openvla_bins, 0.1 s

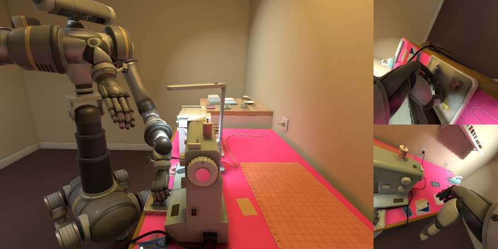R -172 -12 543, 1 96 29, 66 21 -72, 81, tips 13 -10 103, 18 89 104, 3 90 105, -11 90 102, -24 88 86. L -87 283 759, 27 93 26, 32 -34 88, 6, tips 15 -25 90, 15 -51 91, 5 -36 57, -8 -35 50, -18 -34 46. Camera 1246, -1 -96 -29

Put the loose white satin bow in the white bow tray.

128 128 128 128 128 128 255 128 128 128 128 128 128 128 128 128 128 128 128 128 128 128 128 128 128 128 128 128 15 128 129 128 128 127 128 128 128 128 128 128 128 128 128 128
